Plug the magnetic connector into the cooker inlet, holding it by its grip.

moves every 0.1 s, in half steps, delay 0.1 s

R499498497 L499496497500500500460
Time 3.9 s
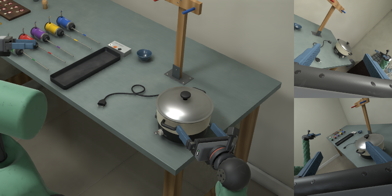C539 R546742519462507592591521536110e551847410 L405744633599507511513457411110e309841566

L513500498500500500460
L533508503500500500460
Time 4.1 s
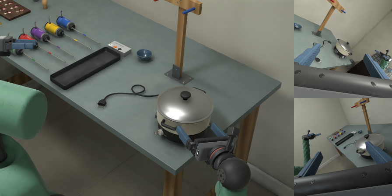C539 R546742519462507592591521536110e551847410 L406744633599507511513456411091e309841566

L558514511500500500475
L577520515
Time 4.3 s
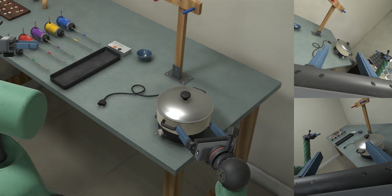C539 R546742519462507592591521536110e551847410 L410746634599507511513456411066e309841566

R500498496 L592528517492494507500
L603534521478488515500
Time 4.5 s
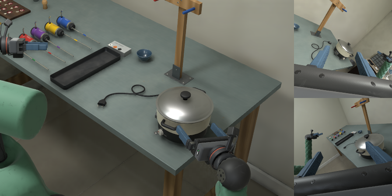C539 R546742519462507592591521536110e551847410 L419749636599508511514456411066e311841569

L608536521466482522500
L609540520463480524500e485410586
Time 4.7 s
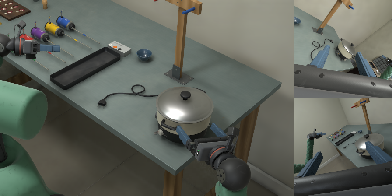C539 R546742519462507592591521536110e551847410 L434754640597519516524446420066e308831578

L606538518463478524500e499408592
R501498498 L603538518463478524500e515402597
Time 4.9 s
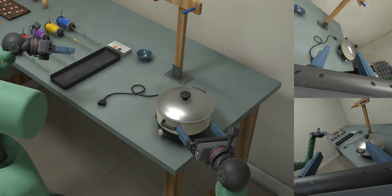C539 R546742519462507592591521535110e551847410 L443757641594527519532439427066e307827582

L589534515466482522500
L575528511470484520500
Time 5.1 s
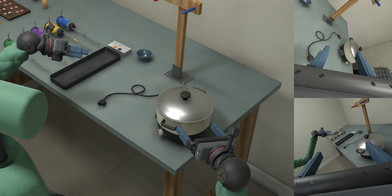C539 R546742519462507592591521536110e551847410 L453762643590538522543434438066e308817592

L563522507477486516500e527420569
L560520508477486516500e539434564
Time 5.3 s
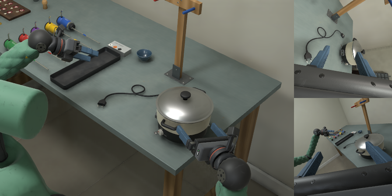C539 R546742519462507592591521536110e551847410 L461765644586546522550431448066e311809600

L560520508477488516500e568478554
L562520509478488515500e597518545
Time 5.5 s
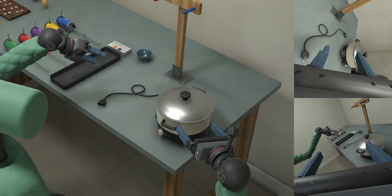C539 R546742519462507592591521536110e551847410 L469768646581554521558430458066e318801609

L565522508478488515500e604524540
L570526506474486517500e611518540
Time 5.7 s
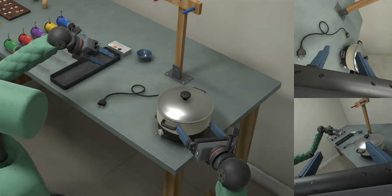C539 R546742519462507592591521536110e551847410 L476771647577560520563430467066e329804613

L579528507470484520500e627514540
L591532507466482522500
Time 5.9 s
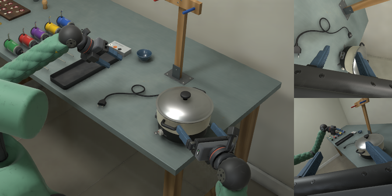C539 R546742519462507592591521536110e551847410 L482774648573566518568431475066e334804615

L600536507464480523500
L606538509462480526500
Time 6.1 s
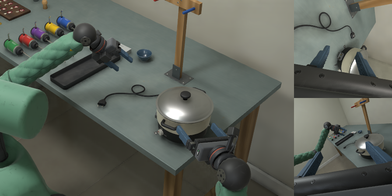C539 R546742519462507592591521536110e551847410 L495779649564576512576436493066e357806621

L604540508462480526500
L603540507463480524500
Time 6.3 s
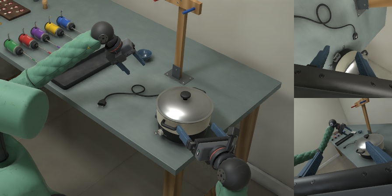C539 R546742519462507592591521536110e551847410 L504782650558581507581442504066e365806622

L603542507460478525500
L600540507462478526500
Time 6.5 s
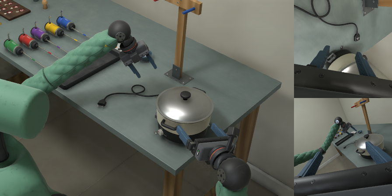C539 R546742519462507592591521536110e551847410 L515787651550587498586451518066e380805623

L602540508463480524500
L605544506461480523500
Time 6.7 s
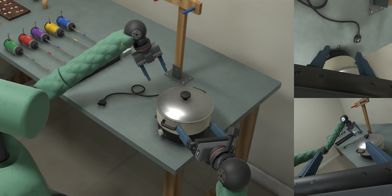C539 R546742519462507592591521535110e551847410 L529793653540591486588467534066e402802622

L603548507463478524500e630456488
L594548509465478524500e623450484
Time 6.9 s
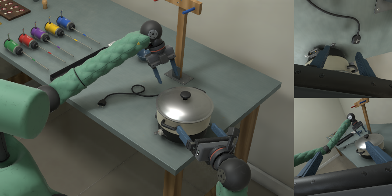C539 R546742519462507592591521535110e551847410 L537797653534591478588477542066e410801621

L579542511467482520500
L565540508475486515500
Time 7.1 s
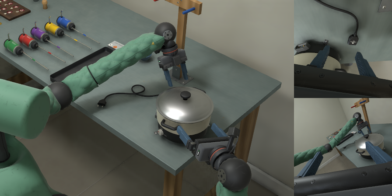C539 R546742519462507592591521536110e552847410 L548802654528591468586492551066e422796620

L544532507
L528524507
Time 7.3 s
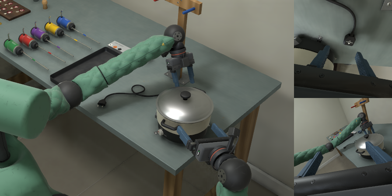C539 R546742519462507592591521536110e551847409 L554807655524589462584501554066e432792617

L510514506
hold
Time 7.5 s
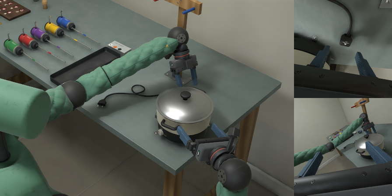C539 R546742519462507592591521536110e551847409 L557809656524589462584500554066e436791616

hold
hold
hold
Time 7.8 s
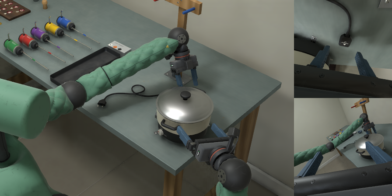C539 R546742519462507592591521536110e551847409 L557809656525589462584500555066e436791616

hold
L496496500
L493494500
hold
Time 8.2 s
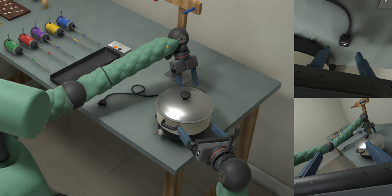C539 R546742519462507592591521536110e551847409 L557809656525589463584500555066e436791616

hold
hold
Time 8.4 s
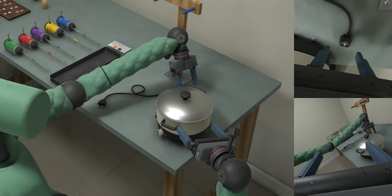C539 R546742519462507592591521536110e551847409 L556809656525589463584500555066e435791616

L505512496497500498500
L510528492
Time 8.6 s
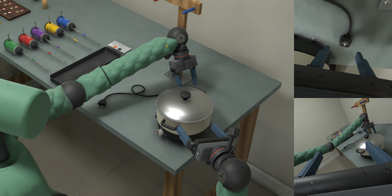C539 R546742519462507592591521536110e551847409 L556809656525589463584500555066e435791616

L510540492497500498500
L508540493495500497500
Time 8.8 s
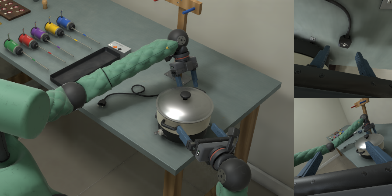C539 R546742519462507592591521536110e551847409 L558812655525589461584500555066e436792615

L506536494
L502528497
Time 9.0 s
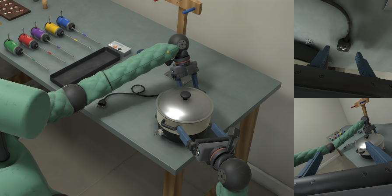C539 R546742519462507592591521536110e551847409 L559817655526588459584500555066e437794614

R497496498 L499520497
L498512499
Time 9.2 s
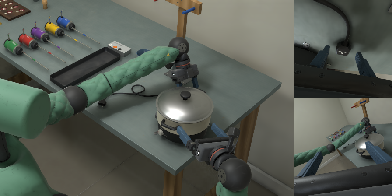C539 R546742519462507592591521536110e551847409 L559821654526587459584500555066e437795614

L498504499
hold
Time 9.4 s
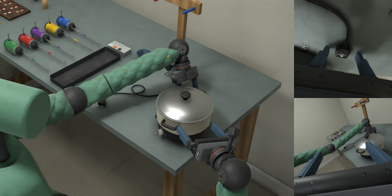C539 R546742518462507592591521536110e551847409 L559823654526587459584500555066e437796613

hold
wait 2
L499496497
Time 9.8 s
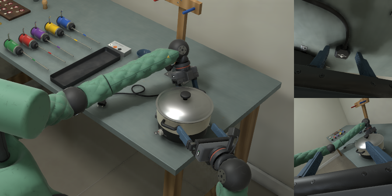C539 R546742518462507592591521536110e551847409 L559823654526587459584500555066e437796613

hold
hold
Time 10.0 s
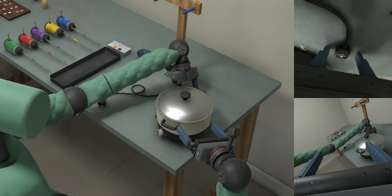C539 R546742519462507592591521536110e551847409 L560823654526587459584500555066e437796613

hold
L497496498500500500460
L497496498500500500460
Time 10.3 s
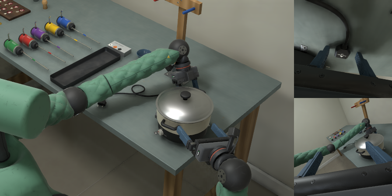C539 R546742519462507592591521536110e551847409 L560823654526587459584500555066e437796613

L498498499500500500460
L498498499500500500460
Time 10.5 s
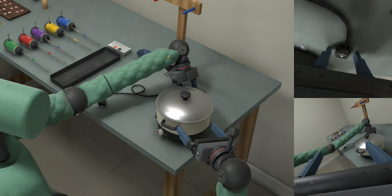C539 R546742519462507592591521536110e551847409 L560823654526587459584500555037e437796613

L498496499500500500463
hold
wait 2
